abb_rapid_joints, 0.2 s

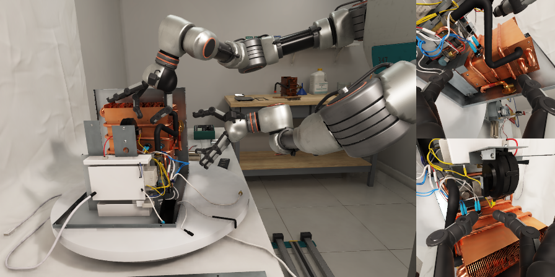R joints 73 21 -75 82 49 -89 63, 757 -160 343, 40 -10 -91, 91 -9 41, 21, tips 0 -20 145, 23 102 129, 0 18 147, -23 100 132. L joints 56 -4 -107 77 -25 -73 -108, 612 -193 280, 94 -28 -20, -1 -59 81, 100, tips 0 60 145, 23 -103 129, 0 -58 147, -23 -102 130. Torso joints 842. Base. Camera 662 613 475, -9 -96 -26, -99 10 -3
T_ROB_R: MoveAbsJ [72.8,20.9,-74.5,82.3,49.3,-88.8,63.3], vmax, fine, tool0;
T_ROB_R: g_MoveTo 20.7;
T_ROB_R: Set_thumb [0.0,-20.0,144.9];
T_ROB_R: Set_index [23.0,102.3,129.4];
T_ROB_R: Set_middle [0.0,18.4,147.0];
T_ROB_R: Set_ring [-23.0,99.8,131.6];
T_ROB_L: MoveAbsJ [56.1,-4.4,-106.9,77.2,-25.3,-72.7,-108.2], vmax, fine, tool0;
T_ROB_L: g_MoveTo 99.9;
T_ROB_L: Set_thumb [0.0,59.7,145.3];
T_ROB_L: Set_index [23.0,-102.6,128.8];
T_ROB_L: Set_middle [0.0,-57.9,146.8];
T_ROB_L: Set_ring [-23.0,-101.5,130.2];
Set_torso [841.6];
Set_base [0.0,0.0,0.0];

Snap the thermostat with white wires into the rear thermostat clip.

T_ROB_R: MoveAbsJ [74.9,19.4,-75.1,83.7,49.8,-91.9,65.9], vmax, fine, tool0;
T_ROB_R: g_MoveTo 20.6;
T_ROB_R: Set_thumb [0.0,-20.0,145.0];
T_ROB_R: Set_index [23.0,101.5,129.5];
T_ROB_R: Set_middle [0.0,18.3,147.0];
T_ROB_R: Set_ring [-23.0,103.0,128.6];
T_ROB_L: MoveAbsJ [56.1,-4.4,-106.9,77.3,-25.3,-72.8,-108.3], vmax, fine, tool0;
T_ROB_L: g_MoveTo 99.6;
T_ROB_L: Set_index [23.0,-102.6,128.7];
T_ROB_L: Set_middle [0.0,-57.7,146.6];
T_ROB_L: Set_ring [-23.0,-103.1,129.2];
